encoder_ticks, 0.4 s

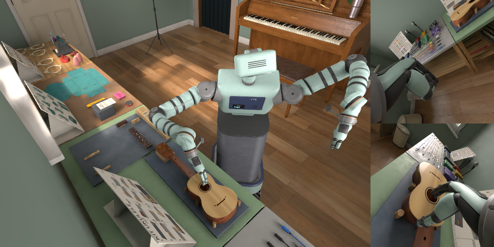R joints 71 71 -37 107 98 -78 40, 606 -212 90, -1 3 -100, 84 54 1, 69, tips 13 -2 105, 20 79 106, 5 80 106. L joints 61 131 -36 124 135 -51 17, 472 354 203, 0 0 -100, -94 35 0, 0, tips 18 -37 68, 15 -41 105, 5 -37 62. Torso joints 90. Base. Camera 1260 -121 1003, -73 -16 -66, -15 99 -7
2859,2860,1625,3265,3161,1163,2500,69,13,-2,105,20,79,106,5,80,106,2743,3539,1641,3456,3588,1471,2237,0,18,-37,68,15,-41,105,5,-37,62,90,0,0,2048

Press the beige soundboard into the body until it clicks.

2963,2765,1548,3197,3062,1081,2708,69,13,-1,105,20,80,105,5,80,106,2742,3538,1642,3456,3587,1472,2238,0,19,-37,68,14,-41,105,5,-37,62,90,0,0,2048
